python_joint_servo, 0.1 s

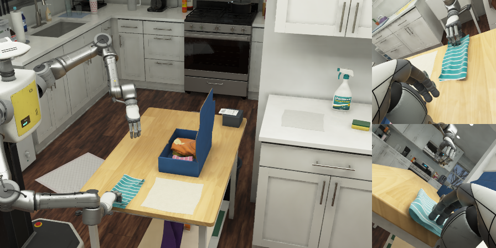R joints 34 49 -42 80 132 -56 -88, 602 -183 -4, 6 56 -82, 9 82 57, 48, tips 13 19 134, 25 83 136, 7 83 135, -11 83 131. L joints 96 75 -114 124 85 -20 7, 576 215 173, 0 0 -100, -50 87 0, 44, tips 14 -21 134, 25 -81 135, 7 -81 135, -11 -81 131. Torso joints 740. Base. Camera 1273 -1701 1245, -18 87 -45, 98 21 0
right.servo_j([0.594, 0.848, -0.735, 1.391, 2.312, -0.979, -1.529])
right.gripper.move(0.048)
right.move_thumb(0.013, 0.019, 0.134)
right.move_index(0.025, 0.083, 0.136)
right.move_middle(0.007, 0.083, 0.135)
right.move_ring(-0.011, 0.083, 0.131)
left.servo_j([1.674, 1.311, -1.987, 2.163, 1.476, -0.348, 0.129])
left.gripper.move(0.044)
left.move_thumb(0.014, -0.021, 0.134)
left.move_index(0.025, -0.081, 0.135)
left.move_middle(0.007, -0.081, 0.135)
left.move_ring(-0.011, -0.081, 0.131)
torso.move(0.740)
base.move(0.000, 0.000, 0.000)

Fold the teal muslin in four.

right.servo_j([0.590, 0.852, -0.732, 1.387, 2.311, -0.987, -1.533])
right.move_thumb(0.013, 0.020, 0.134)
right.move_index(0.025, 0.082, 0.136)
right.move_middle(0.006, 0.083, 0.136)
right.move_ring(-0.011, 0.082, 0.131)
left.servo_j([1.675, 1.311, -1.986, 2.163, 1.477, -0.349, 0.128])
left.move_ring(-0.011, -0.082, 0.131)
